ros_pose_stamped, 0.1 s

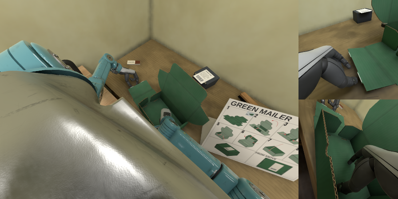R 305 158 17, 0 1 -100, 83 55 1, 42, tips 13 8 124, 14 86 125, 6 44 64. L 359 468 16, -14 -49 -86, -99 14 8, 17, tips 15 -24 125, 15 -69 125, 7 -43 74. Base. Head 45 60. Camera 82 46 657, 36 36 -86, 71 -71 0
right_pose: {position: {x: 0.3049, y: 0.1584, z: 0.0169}, orientation: {x: -0.474, y: -0.881, z: -0.004, w: 0.002}}
right_gripper: {position: 0.0422}
right_thumb: {thumb_x: 0.0129, thumb_y: 0.0077, thumb_z: 0.1241}
right_index: {index_x: 0.0143, index_y: 0.0860, index_z: 0.1254}
right_middle: {middle_x: 0.0062, middle_y: 0.0437, middle_z: 0.0645}
left_pose: {position: {x: 0.3594, y: 0.4679, z: 0.0162}, orientation: {x: 0.642, y: -0.720, z: 0.142, w: 0.223}}
left_gripper: {position: 0.0166}
left_thumb: {thumb_x: 0.0147, thumb_y: -0.0245, thumb_z: 0.1248}
left_index: {index_x: 0.0154, index_y: -0.0688, index_z: 0.1253}
left_middle: {middle_x: 0.0065, middle_y: -0.0434, middle_z: 0.0742}
base: {forward: 0.0000, left: 0.0000, turn_left: 0.000}
head: {pan: 0.783, tilt: 1.041}

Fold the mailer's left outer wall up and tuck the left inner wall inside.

right_pose: {position: {x: 0.3037, y: 0.1533, z: 0.0033}, orientation: {x: -0.476, y: -0.879, z: 0.003, w: 0.000}}
right_gripper: {position: 0.0271}
right_thumb: {thumb_x: 0.0156, thumb_y: 0.0155, thumb_z: 0.1243}
right_index: {index_x: 0.0153, index_y: 0.0789, index_z: 0.1257}
right_middle: {middle_x: 0.0061, middle_y: 0.0438, middle_z: 0.0644}
left_pose: {position: {x: 0.3582, y: 0.4641, z: 0.0152}, orientation: {x: 0.638, y: -0.724, z: 0.137, w: 0.224}}
left_gripper: {position: 0.0165}
left_thumb: {thumb_x: 0.0148, thumb_y: -0.0245, thumb_z: 0.1248}
left_index: {index_x: 0.0152, index_y: -0.0688, index_z: 0.1254}
left_middle: {middle_x: 0.0064, middle_y: -0.0443, middle_z: 0.0741}
base: {forward: 0.0000, left: 0.0001, turn_left: 0.000}
